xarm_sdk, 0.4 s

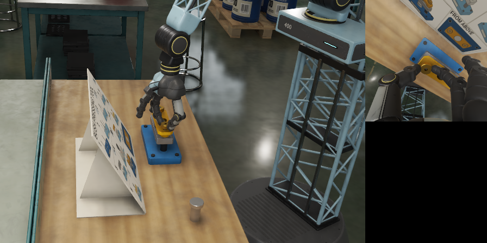R 727 7 135, 0 1 -100, 19 -98 -1, 24, tips 0 -25 176, 30 94 176, 0 22 178, -30 97 176. Camera 1528 1166 928, -52 -70 -49, -83 56 9
arm.set_servo_cartesian([727.2, 6.7, 134.5, -179.7, 0.0, 11.0])
arm.set_gripper_position(133)
arm.move_thumb(0.0, -24.6, 175.8)
arm.move_index(30.3, 94.5, 176.1)
arm.move_middle(0.0, 22.4, 178.4)
arm.move_ring(-30.3, 96.7, 175.6)

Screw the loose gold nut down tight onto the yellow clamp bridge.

arm.set_servo_cartesian([726.7, 6.9, 135.8, -179.8, 0.0, 29.1])
arm.set_gripper_position(149)
arm.move_thumb(0.0, -26.3, 176.0)
arm.move_index(30.3, 94.3, 176.8)
arm.move_middle(0.0, 24.3, 177.6)
arm.move_ring(-30.3, 98.4, 175.5)
